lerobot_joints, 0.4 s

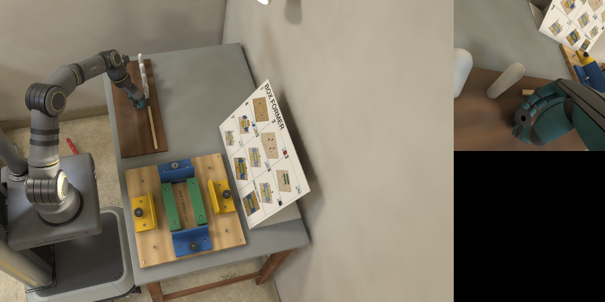R joints -77 40 -26 83 -14 68 109, 365 355 30, -8 9 -99, 68 -73 -12, 22, tips 13 21 104, 20 56 105, 5 55 105. Torso joints 432. Base. Camera 354 -593 1375, 20 44 -88, 97 -24 9
{"j1.pos": -77.4, "j2.pos": 40.2, "j3.pos": -25.6, "j4.pos": 82.9, "j5.pos": -13.8, "j6.pos": 67.5, "j7.pos": 109.5, "grip.pos": 27, "thumb_x.pos": 12.6, "thumb_y.pos": 21.3, "thumb_z.pos": 104.1, "index_x.pos": 20.5, "index_y.pos": 55.8, "index_z.pos": 105.5, "middle_x.pos": 5.5, "middle_y.pos": 55.3, "middle_z.pos": 105.2, "t1.pos": 431.5, "forward.pos": 0.0, "left.pos": 0.0, "turn_left.pos": 0.0}

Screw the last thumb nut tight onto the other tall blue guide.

{"j1.pos": -76.7, "j2.pos": 25.3, "j3.pos": -25.8, "j4.pos": 97.3, "j5.pos": -22.7, "j6.pos": 55.8, "j7.pos": 91.7, "grip.pos": 9, "thumb_x.pos": 13.6, "thumb_y.pos": 30.8, "thumb_z.pos": 102.1, "index_x.pos": 19.6, "index_y.pos": 50.4, "index_z.pos": 104.0, "middle_x.pos": 5.4, "middle_y.pos": 50.8, "middle_z.pos": 103.2, "t1.pos": 431.6, "forward.pos": 0.2, "left.pos": 0.0, "turn_left.pos": 0.0}
